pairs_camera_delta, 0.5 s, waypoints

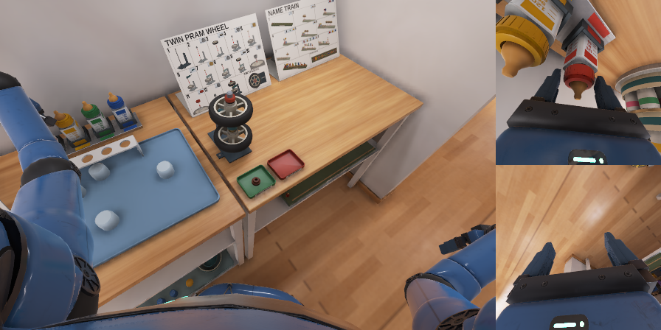R 679 274 708, 0 58 82, -99 -10 7, 94. L -727 -125 751, -45 33 83, -41 75 -52, 64. Base. Head 7 55. Camera 1447, 0 -57 -82

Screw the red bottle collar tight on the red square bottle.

R: position x=+0 y=+0 z=+0 | L: position x=+0 y=-1 z=+0 rotation rx=+0.0 ry=-12.7 rz=-17.2 grip=-18 | base forward=+0 left=+0 turn_left=+0.0
